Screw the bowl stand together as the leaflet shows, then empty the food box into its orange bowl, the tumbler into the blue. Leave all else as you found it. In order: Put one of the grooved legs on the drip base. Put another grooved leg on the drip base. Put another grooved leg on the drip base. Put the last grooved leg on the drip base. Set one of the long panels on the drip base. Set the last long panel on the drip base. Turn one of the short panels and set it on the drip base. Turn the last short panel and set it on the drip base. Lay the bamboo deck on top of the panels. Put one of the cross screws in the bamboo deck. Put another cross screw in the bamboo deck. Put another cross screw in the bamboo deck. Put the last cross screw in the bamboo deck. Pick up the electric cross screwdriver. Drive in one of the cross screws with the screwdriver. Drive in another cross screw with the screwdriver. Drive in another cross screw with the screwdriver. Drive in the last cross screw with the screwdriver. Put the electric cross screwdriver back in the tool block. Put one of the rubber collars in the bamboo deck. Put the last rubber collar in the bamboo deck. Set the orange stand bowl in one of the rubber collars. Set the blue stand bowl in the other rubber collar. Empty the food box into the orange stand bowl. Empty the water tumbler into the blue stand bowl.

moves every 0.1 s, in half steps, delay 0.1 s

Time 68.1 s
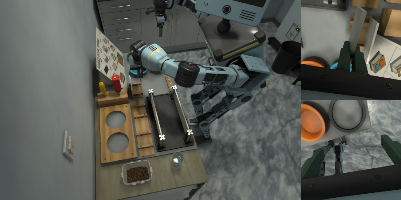C554 R513699552499600498489502599110e556668613 L484710451500600500400500498005e539652400

L545490418499536498500
L546490420499536498500
L544490421499536498500e545494424
L545490418499536498500
L545490418499538498500
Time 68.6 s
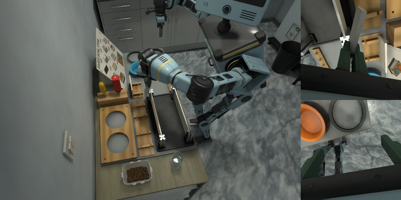C554 R513699552499600498489502599110e556668613 L495706429500600499405500532005e550650376

L545490418499538498500
L543490419499536498500
L545490418499536498500e561508440
L546490420500536500500e563506446
L546490420500536500500
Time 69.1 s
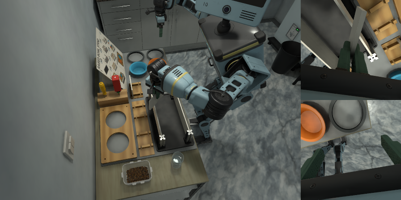C554 R513699552499600498489502599110e556668613 L507704407500600499422500563005e565652358

L543490419499536498500
L543492419499538498500
L545490418500538500500
L546488420500536500500
L545490418499536498500e568516470
